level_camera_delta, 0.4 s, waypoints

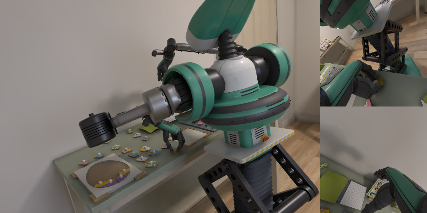R -11 232 1334, 0 100 0, -51 0 86, 96, tips 15 -12 123, 21 106 124, 4 106 125, -13 107 122, -28 104 102. L -13 481 927, 0 100 -1, -99 0 17, 16, tips 15 -31 124, 24 -63 125, 7 -62 125, -10 -40 66, -21 -39 60. Base. Camera 1354, -5 28 96, 99 17 0

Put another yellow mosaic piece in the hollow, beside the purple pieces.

R501500500 L499500500499499499489t500494500i500505500m500506500r500500499l500500500 B500500500
